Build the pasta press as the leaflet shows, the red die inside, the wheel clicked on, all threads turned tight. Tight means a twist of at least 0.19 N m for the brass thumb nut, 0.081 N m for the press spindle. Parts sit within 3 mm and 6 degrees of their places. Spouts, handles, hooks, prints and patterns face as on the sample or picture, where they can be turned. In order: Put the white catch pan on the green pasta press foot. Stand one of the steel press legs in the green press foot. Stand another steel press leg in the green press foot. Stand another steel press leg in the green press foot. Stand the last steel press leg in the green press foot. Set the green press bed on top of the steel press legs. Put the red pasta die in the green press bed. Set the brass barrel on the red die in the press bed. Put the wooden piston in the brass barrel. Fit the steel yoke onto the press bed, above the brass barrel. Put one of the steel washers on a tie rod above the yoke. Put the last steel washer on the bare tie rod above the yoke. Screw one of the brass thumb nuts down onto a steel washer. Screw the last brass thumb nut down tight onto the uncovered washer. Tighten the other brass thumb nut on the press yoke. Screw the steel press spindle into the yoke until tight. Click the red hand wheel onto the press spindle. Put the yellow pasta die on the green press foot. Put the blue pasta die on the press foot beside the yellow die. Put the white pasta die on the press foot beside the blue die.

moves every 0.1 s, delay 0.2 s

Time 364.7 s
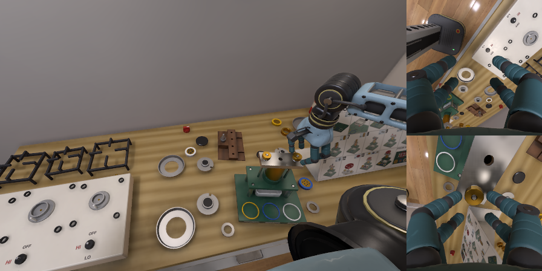C546 R579609336508600503464500593032t519476631i519525631m481524631r481476631e618542272 L419562257500600500426500568049t519533631i519467631m481467631r481533631e380539200 E471546

hold
Rt500505500i500495500m500495500r500505500
hold
Rt500505500i500495500m500495500r500505500
Rt500501500i500495500m500495500r500505500
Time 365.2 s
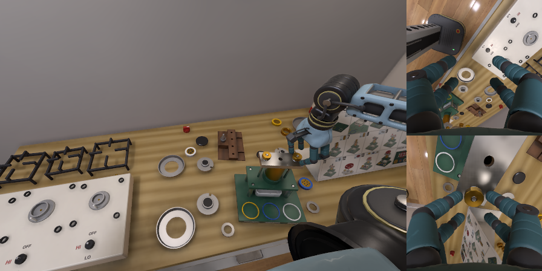C546 R579610336508600503464500593026t519479631i519521631m481521631r481479631e618542272 L419562257500600500426500568049t519533631i519467631m481467631r481533631e380539200 E471546

Rt500512496i500483494m500483494r500516494
Rt500523489i500467482m500469483r500531483
R501500498500509500500t500528485i500460474m500465476r500535476
R502499495500526500500t500524488i500465479m500479486r500521486e501502499
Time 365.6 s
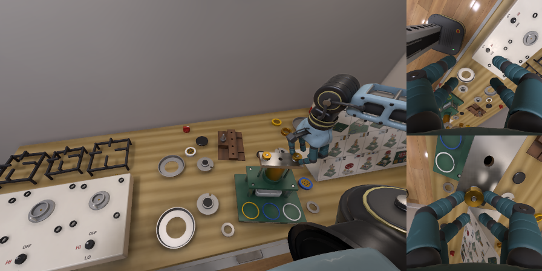C546 R579610336508600503464500593020t519482631i519518631m481506627r481494626e618542272 L419562257500600500426500568049t519533631i519467631m481467631r481533631e380539200 E471546

R502499493500541500500t499521490i500467482m500483489r500518489e500502501
R501499491500549500500i500469483m500484490r500517490e501502499
R499499491500551500500t500520492i500470484m500484491r500516491
R498499491500552501500t501519492
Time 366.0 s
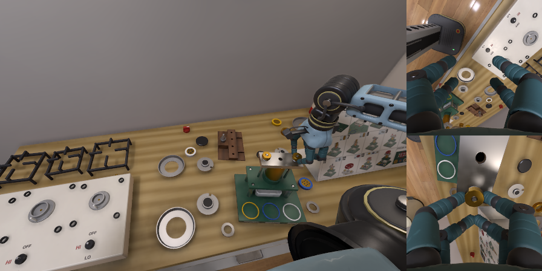C546 R579610334509600500502500600018t517483630i519517630m481505626r481495626e618543272 L419562257500600500427500568049t519533631i519467631m481467631r481533631e380540200 E471546

R497499493500543501500m500485491
R498499495500527500500t502518492i500471485r500515491
Ri499472486m500486492r500514492
hold
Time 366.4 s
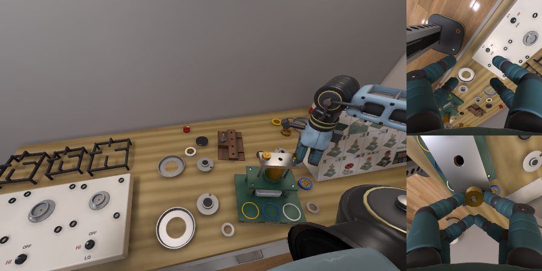C546 R578610332507600496551500586018t518483630i519517630m481505626r481495626e618542272 L419562257500600500426500568049t519533631i519467631m481467631r481533631e380540200 E471546

hold
hold
R498499496500522500500
R496499494500541500500
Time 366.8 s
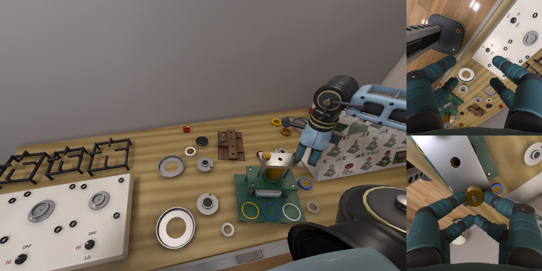C546 R578610332507600496553500585018t518483630i519518630m481505626r481495626e618542272 L419562257500600500426500568049t519533631i519467631m481467631r481533631e380540200 E471546

R496499495500540500500e501501499
hold
hold
hold
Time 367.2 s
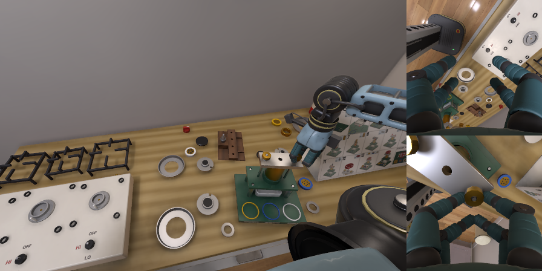C546 R577610330505600493581500559018t518483630i519518630m481505626r481495626e618542272 L419562257500600500426500568049t519533631i519467631m481467631r481533631e380540200 E471546

Rt501517493i499473486
Ri499473486
R499499498500504500500i499473486
R497499497501523500500i499473486
R494499496501540501500i499472486
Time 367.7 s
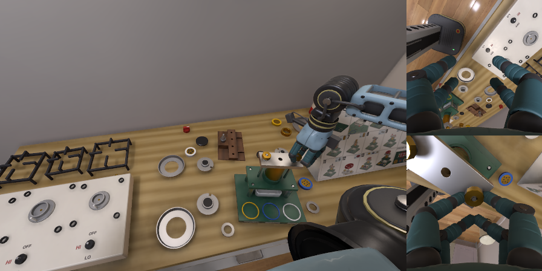C546 R577610330505600493581500558018t518483630i519518630m481505626r481495626e618542272 L419562258500600500426500568049t519533631i519467631m481467631r481533631e380540200 E471546

R495499497500538501500i499472486
Ri499472486
R499499499500508500500i498473486m500487492
Ri498473486
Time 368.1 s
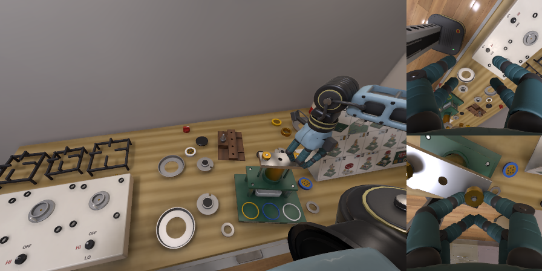C546 R576610330502600492597500525018t518483630i519518630m481505626r481495626e618542272 L419562258500600500426500568049t519533631i519467631m481467631r481533631e380540200 E471546

Ri498473486
R499499499500504500500i498472486m500486492
R497499498500522500500i498472486
R494499498500539500500i498472486e500501500
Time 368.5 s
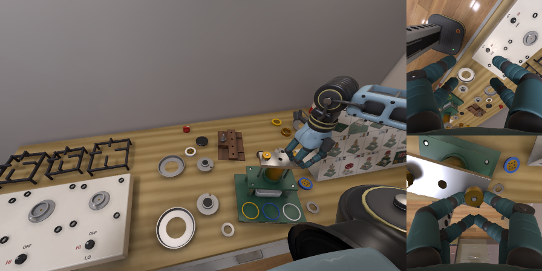C546 R576610330502600492598500522018t518483630i519518630m481505626r481495626e618542272 L419562258500600500426500568049t519533631i519467631m481467631r481533631e380540200 E471546

R495499499500536500500i498472486e501502499
R497499499500522500500i498472486
R499499499i498472486
Ri498472486
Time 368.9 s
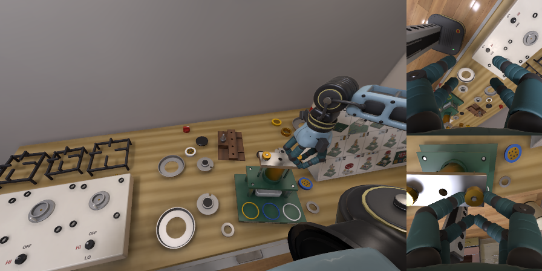C546 R574610329499600492599500487018t518483630i519518630m481505626r481495626e618542272 L419562257500600500426500568049t519533631i519467631m481467631r481533631e380539200 E471546

Ri498472486
R499499499501504500500i498472486
R497499499501521500500i498472486
R495499500500537500500i498472485
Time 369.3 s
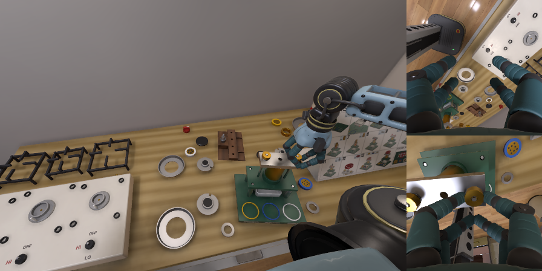C546 R574610329499600492599500484018t518483630i519518630m481505626r481495626e618542272 L419562257500600500426500568049t519533631i519467631m481467631r481533631e380540200 E471546

R495499500500534500500i498472485
R497499500500520500500i498472485
Ri498472485
Ri497472485
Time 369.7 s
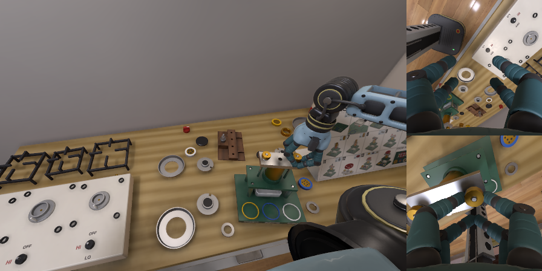C546 R572610330496600493588500453018t518483630i519518630m481505626r481495626e618542272 L419562257500600500426500568049t519533631i519467631m481467631r481533631e380540200 E471546

Ri497472485
Ri497472485
R500499499500504500500i497472485
R498499501500518500500i497472485
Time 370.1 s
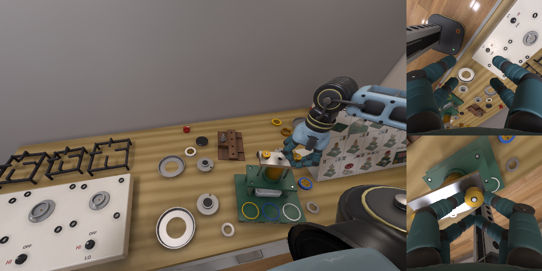C546 R572610330496600493587500451018t518483630i519518630m481505626r481495626e618542272 L419562258500600500426500568049t519533631i519467631m481467631r481533631e380540200 E471546

R497500502500531500500i497472485e501503499
R497500502501529500500i497471485
Ri497471485
Ri497471485
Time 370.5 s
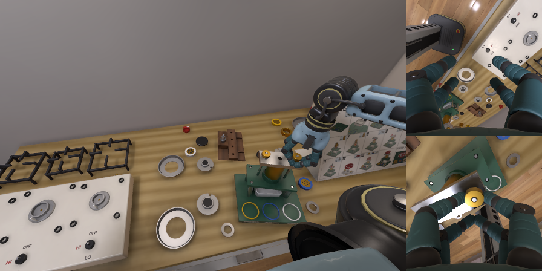C546 R571610331495600494575500433019t518483630i519518630m481505626r481495626e618542272 L419562258500600500426500568049t519533631i519467631m481467631r481533631e380540200 E471546

Ri497471485
Ri497471485
Ri497471485
R500500499500504501500i496471485
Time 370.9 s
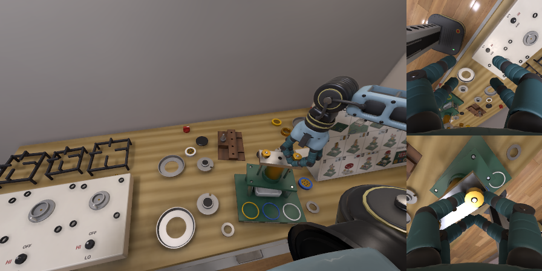C546 R571610331494600495569500427019t518482630i519518630m481505626r481495626e618542272 L419562258500600500427500568049t519533631i519467631m481467631r481533631e380540200 E471546

R499500501500516501500i496471485
R498500502500527501500i496471485
R498500502500525500500i496471485
R499500501500516500500i496471485
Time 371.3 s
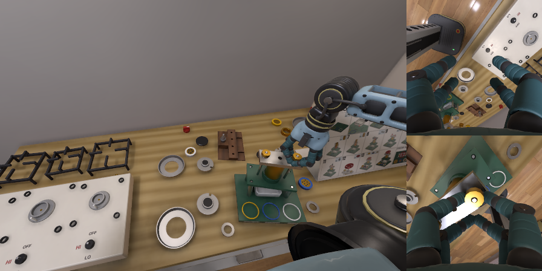C546 R571610331493600496562501422019t518482630i519518630m481505626r481495626e618542272 L419562258500600500427500568049t519533631i519467631m481467631r481533631e380540200 E471546

Rt501518493i496472485
Rt500515494i496476488m500488494r500512494
R499499499t500517493i496474486m500486492r500514492
Rt500513495i497480490m500489494r500511494
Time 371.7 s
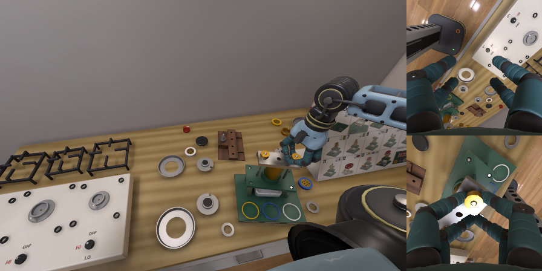C546 R571610332493600497547501412016t519483630i519516630m481505626r481495626e618541272 L419562257500600500426500568049t519533631i519467631m481467631r481533631e380540200 E471546

Rt500504498i499493497m500496498r500504498
Rt500499500i500501500m500501500r500499500
Rt500497500i500503500m500503500r500497500
Rt500495500i500504500m500505500r500495500
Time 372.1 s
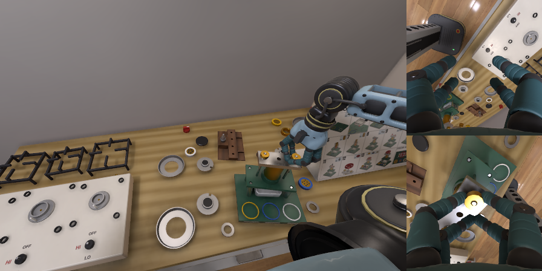C546 R570610332493600497547501412019t518482630i519518630m481507627r481494626e618541272 L419562257500600500426500568049t519533631i519467631m481467631r481533631e380540200 E471546

hold
Rt500498500
Rm500506502r500494502
R500499498500497500500t500500501i500501501m500509503r500491503
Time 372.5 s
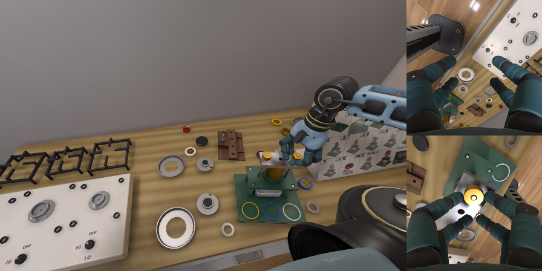C546 R570610332493600497546501411028t518477630i519522630m481511627r481489627e618541272 L419562257500600500426500568049t519533631i519467631m481467631r481533631e380540200 E471546

R500495495500481500500t500499501i500502501m500510504r500490504
R499492493500467500500m500508503r500492503
R499492493500469500500
Rt500499500m500503501r500497501
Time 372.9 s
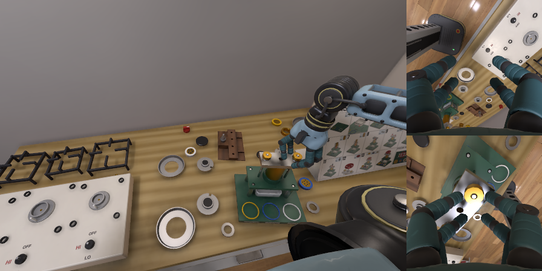C546 R570609331493600496561501421030t518477631i519523631m481520630r481480630e618541272 L419562257500600500426500568049t519533631i519467631m481467631r481533631e380540200 E471546

Rr500498500
hold
Rm500501500
R501499499500500500500r500499500
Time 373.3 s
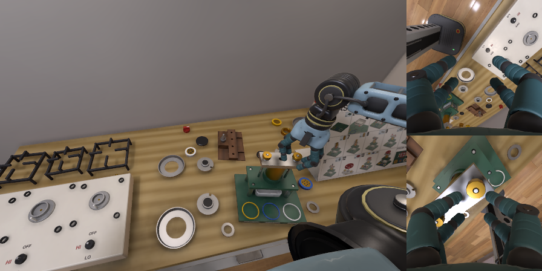C546 R570608330494600494573500431031t518476631i519523631m481523631r481477631e618541272 L419562257500600500427500568049t519533631i519467631m481467631r481533631e380540200 E471546

R504499501
R507499503t500505500i500495500m500495500r500504500
hold
R504500501t500505500m500495500r500504500
Rt500505500i500495500m500495500r500504500
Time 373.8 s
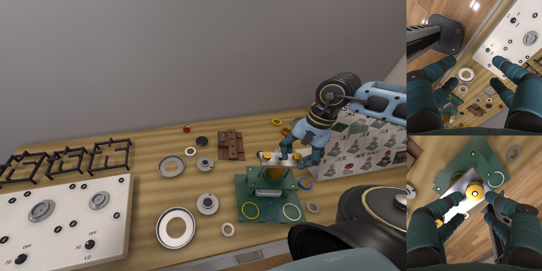C546 R572608331494600494573500432024t518479631i519520631m481521631r481479631e618541272 L419562257500600500427500568049t519533631i519467631m481467631r481533631e380540200 E471546

Rt500499500i500500501m500495500r500504500
Rt500499500i500501500m500495500r500504500
Rm500495500r500504501
Rm500495500r500504500
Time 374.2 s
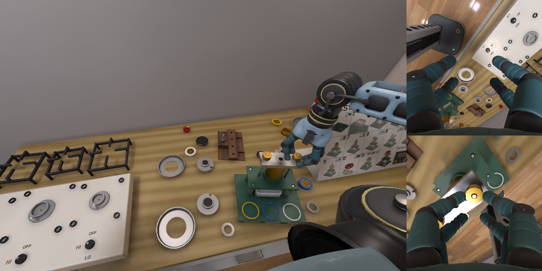C546 R572608331494600494573500431023t518480631i519520632m481515631r481483631e618541272 L419562258500600500426500568049t519533631i519467631m481467631r481533631e380540200 E471546

Rm500495500r500505500
Rm500495500r500505500
Rm500495500r500505500
Rm500495500r500505500
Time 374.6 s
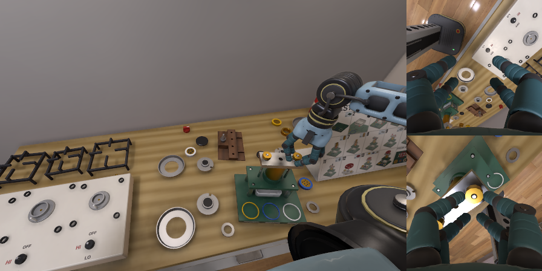C546 R572608331494600494573500431024t518480631i519520631m481509631r481488631e618541272 L419562257500600500426500568049t519533631i519467631m481467631r481533631e380540200 E471546

Rr500505500
Ri500499500m500499500r500503500
Rt500512496i500481493m500483491r500517491
Rt500524489i500465481m500468476r500531477
Rt500529484i500458472m500461466r500538467
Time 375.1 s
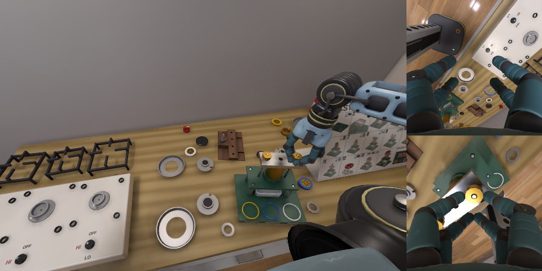C546 R572608331494600494573500431023t518480631i519520631m481506632r481493632e618541272 L419562257500600500426500568049t519533631i519467631m481467631r481533631e380540200 E471546

R500503499t500522489i500466479m500466473r500533474
R500506499500502500500t500521489i500467479m500464471r500535473
R499507500500511500500t500522488i500466478m500463470r500535472
R498507501499520501500t500523488i500466477m500463469r500536471
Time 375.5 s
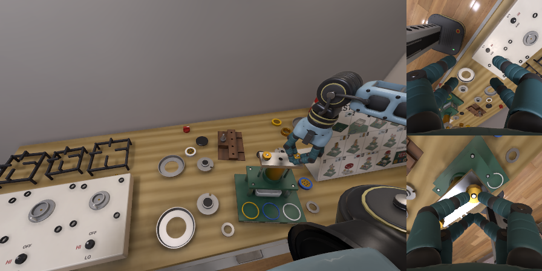C546 R572607331494600495573500431009t518487629i519512629m481504630r481495630e618541272 L419562258500600500427500568049t519533631i519467631m481467631r481533631e380540201 E471546

R498507501499519501500t501524487i500465476m500462468r500537470e500504502
Rt502524486i500464475m500461466r500538468
R499507500t502525486i500463474m500461465r500538467
hold
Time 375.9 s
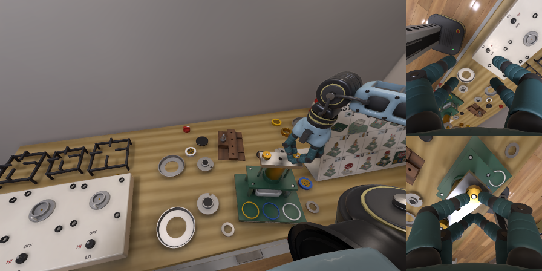C546 R572608332494600496560500420009t516487629i519512629m481504630r481495630e618542272 L419562258500600500426500568049t519533631i519467631m481467631r481533631e380540201 E471546

hold
R499504500t502523488i500466477m500464470r500535471
R500501500t501510495i500481490m500483487r500517488
Rt501495501i500503500m500509499r500491499
Rt501489502i500512502m500520501r500482501
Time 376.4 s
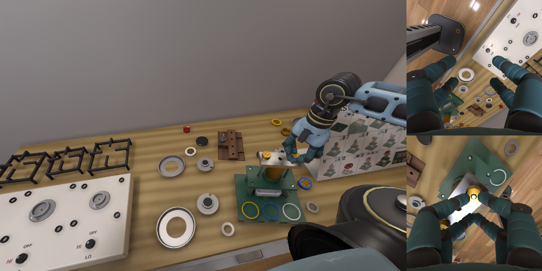C546 R572608332494600496559500419009t516487629i519513629m481504630r481495630e618542273 L419562258500600500426500568049t519533631i519467631m481467631r481533631e380540201 E471546

R499501499t501488503i500514503
Rt502487503i500514503r500488502
Rt502496501
Rt501500500i500501500
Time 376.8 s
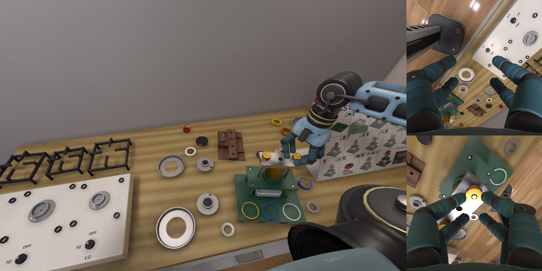C546 R571608332493600496558500419029t517477631i519522631m481520631r481480631e618542272 L419562258500600500426500568049t519533631i519467631m481467631r481533631e380540200 E471546

Rt500502500i500498500
R499493501500498500500t500503499i500495499m500495499r500505499
R495482506500495500500t500512496i500481494m500481494r500519494
R489479516500486500500t500505499i500492498m500493498r500507498
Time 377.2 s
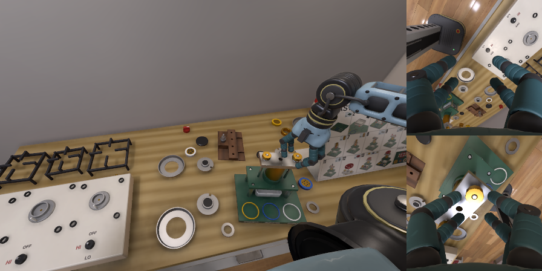C546 R571607332493600496558500419033t519476631i519525631m481523631r481477631e618542272 L419562257500600500426500568049t519533631i519467631m481467631r481533631e380540200 E471546

R481487528500474500500t500512497i500482494m500484494r500516494
R476499537500464500500t500496502i500507503m500509503r500491503
R473509541500460500500
R472515541500458500500r500488504
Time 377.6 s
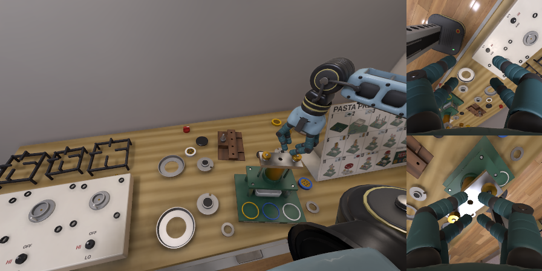C546 R566603340495600493577500436008t519486629i519511628m481510627r481491627e616546284 L419562258500600500426500568049t519533631i519467631m481467631r481533631e380540201 E471546

R472517540500458500500i500505501
R473518539500458500500
R473518540501458500500
R473518540501458500500r500499500
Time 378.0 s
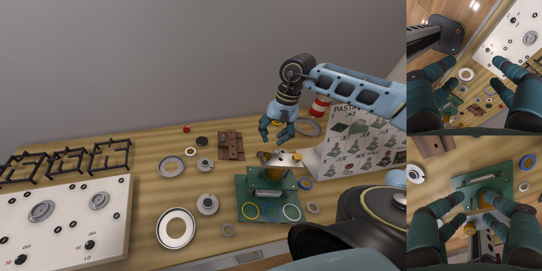C546 R557608354498599490598500481026t519479631i519521631m481521631r481479631e607554301 L419562257500600500426500568049t519533631i519467631m481467631r481533631e380540200 E471546

R473518540501458500500
R473518540501458500500
R473518540501457500500
R474518539501457500500e455510528
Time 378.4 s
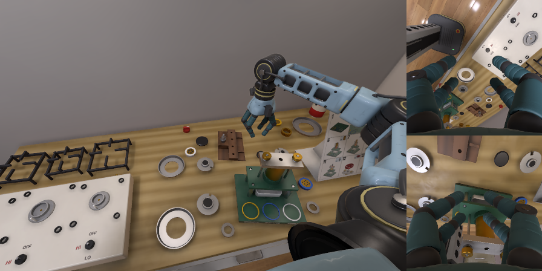C546 R548614369503599490595500530026t519479631i519521631m481521631r481479631e594562314 L419562257500600500426500568049t519533631i519467631m481467631r481533631e380540200 E471546

R474519539501457500500
R475521538502458499500
R476525537502458499500
R478531533502458499500
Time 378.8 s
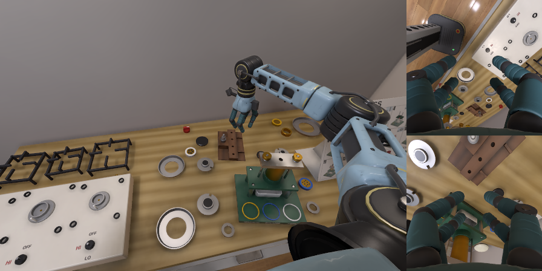C546 R539621383507599492568501573026t519479631i519521631m481521631r481478631e578566324 L419562257500600500426500568049t519533631i519467631m481467631r481533631e380540200 E471546

R482536529502458500500
R487539521502461500500
R492539513502468500500
R497531507502478499500
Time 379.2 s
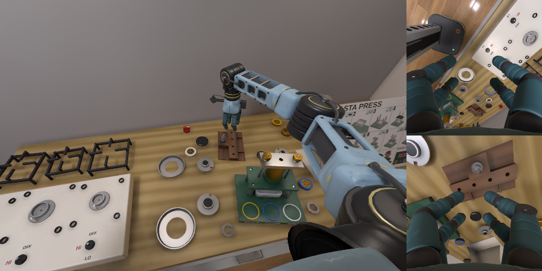C546 R532633393510599496526501597026t519479631i519521631m481521631r481478631e563569328 L419562257500600500426500568049t519533631i519467631m481467631r481533631e380540199 E471546

R500518503
R501507500501495500500
R501501499
hold
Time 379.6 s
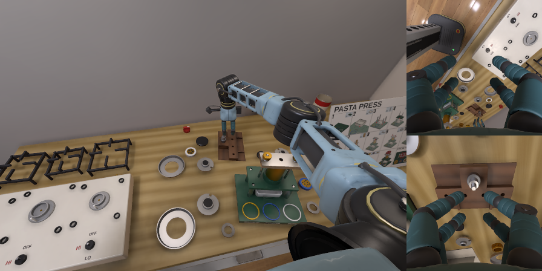C546 R531641395511599499507500600026t519479631i519521631m481521631r481478631e558572328 L419562257500600500426500568049t519533631i519467631m481467631r481533631e380540199 E471546

hold
R500507499
R500515498
R501522498
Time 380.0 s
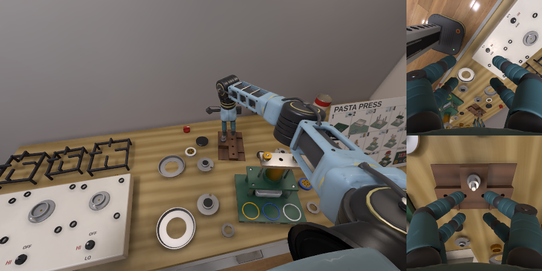C546 R531642395511599500506500600026t519479631i519521631m481521631r481478631e558572328 L419562257500600500426500568049t519533631i519467631m481467631r481533631e380540200 E471546

R501524498
R501520499
R500514498
R500506499
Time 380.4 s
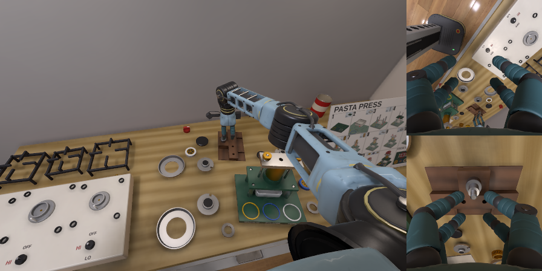C546 R531650395511599499506500600026t519479631i519521631m481521631r481478631e554575327 L419562257500600500426500568049t519533631i519467631m481467631r481533631e380540200 E471546

hold
hold
Rt500505500i500495500m500495500r500506500
hold
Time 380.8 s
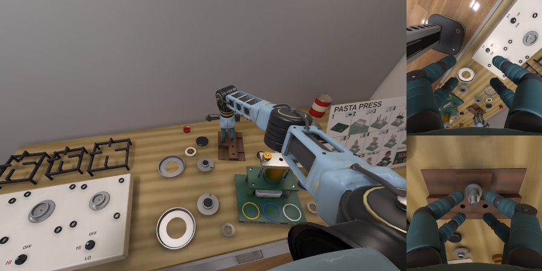C546 R531651395511599499506500600026t519479631i519521631m481521631r481478631e553576327 L419562257500600500427500568049t519533631i519467631m481467631r481533631e380540200 E471546

Rt500505500i500495500m500495500
Rt500505500i500495500m500495500r500506500
Ri500495500m500495500
Rt500505498i500491497m500491497r500509497
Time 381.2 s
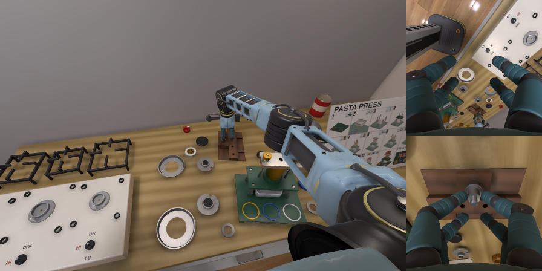C546 R531651395511599500506500600015t519485631i519516631m481516631r481485631e553576327 L419562257500600500426500568049t519533631i519467631m481467631r481533631e380540200 E471546

Rt500516492i500475487m500476487r500524487
Rt500524486i500465476m500467477r500533477
Rt500521489i500468480m500477484r500523484
Ri500468481m500477486r500523485
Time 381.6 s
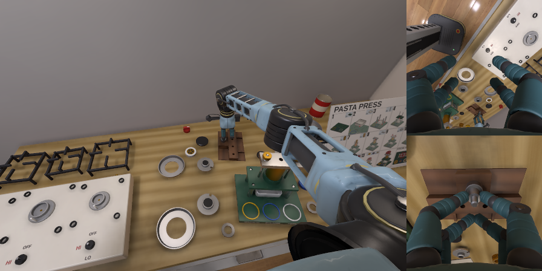C546 R531652395511599500506500600010t519487630i519514630m481505627r481495628e553576327 L419562257500600500426500568049t519533631i519467631m481467631r481533631e380540199 E471546

Rt500521490i500467480m500476485r500524485
Rt500521489i500467479r500524484
hold
Rt500521490i500468481m500477485r500523485
R501498498
R501491498t499520490m500478486
R501481498
R501468496500499500500t500519491i500469482m500479487r500522486
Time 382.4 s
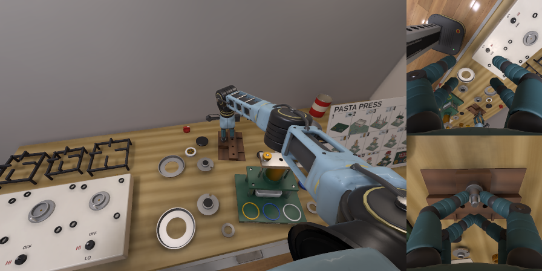C546 R531651395511599500506500600010t519487630i519513630m481505627r481495628e553576327 L419562257500600500426500568049t519533631i519467631m481467631r481533631e380540199 E471546

R504457493500497500500
R509449485500494500500
R515446477501491500500
R521448467501489500500
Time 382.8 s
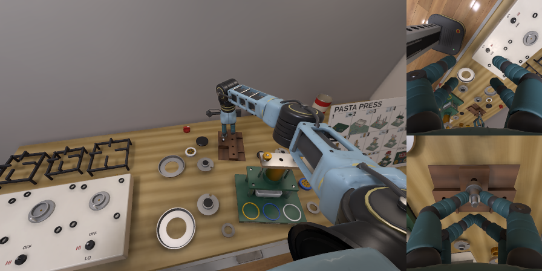C546 R532641394511599500504499600010t519487630i519513630m481505628r481495628e564571327 L419562257500600500427500568049t519533631i519467631m481467631r481533631e380540199 E471546

R526453460500488500500
R529459455499488500500i500470483r500521487
R531463453499488500500
R531465452499488500500
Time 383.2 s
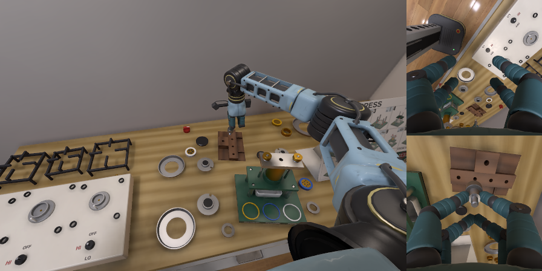C546 R539623384511599503491497600010t519487630i519513630m481505628r481495628e584564321 L419562257500600500426500568049t519533631i519467631m481467631r481533631e380540199 E471546

R532466451500488499500
R532466451499488499500
R532466450499488500500
R532466451499488500500
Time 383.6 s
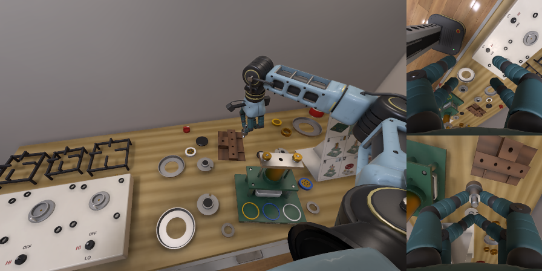C546 R549611368511599506477496597010t519487630i519513631m481505628r481495628e600558309 L419562257500600500427500568049t519533631i519467631m481467631r481533631e380540200 E471546

R532466451499488500500
R531469451500489500500
R530475452500489500500e524486448
R525489459499491500500e518491454
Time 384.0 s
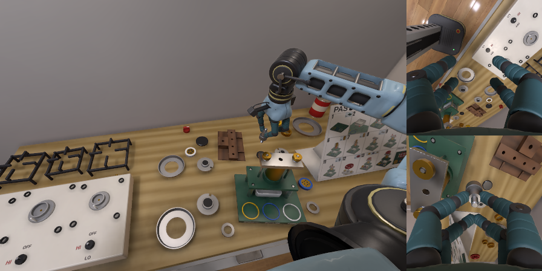C546 R560600351510599508463496593010t519487630i519514631m481505628r481495628e612550293 L419562257500600500427500568049t519533631i519467631m481467631r481533631e380540200 E471546

R519502469499494500500e512494463
R511507482
R505505492499498500500
Rt499518491m500480487
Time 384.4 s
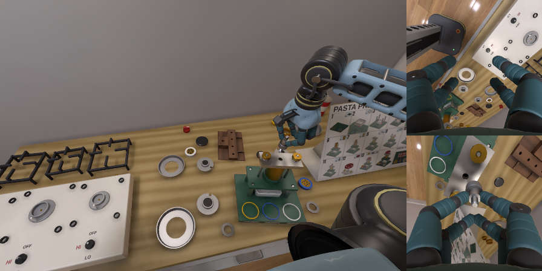C546 R568597339509599509454496589010t519487630i519514631m481505628r481495628e617547279 L419562257500600500427500568049t519533631i519467631m481467631r481533631e380540201 E471546

hold
Ri500470482
R500500498t500519491m500479487
R498503496
